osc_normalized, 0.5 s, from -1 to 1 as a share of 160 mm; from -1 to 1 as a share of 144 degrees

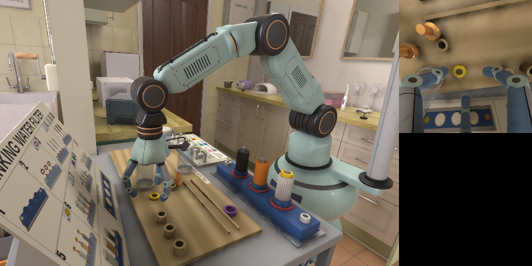R 555 -25 50, -2 -1 -100, 64 77 -2, 72, tips 0 -44 147, 38 22 146, -38 22 146. Base. Camera 719 475 382, -49 -82 -31, -87 50 6

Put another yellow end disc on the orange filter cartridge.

[-0.005, 0.001, -0.058, 0.000, 0.000, 0.000, -0.01, 0.000, 0.000, 0.000, 0.000, 0.000, 0.000, 0.000, 0.000, 0.000, 0.000, 0.000, 0.000]
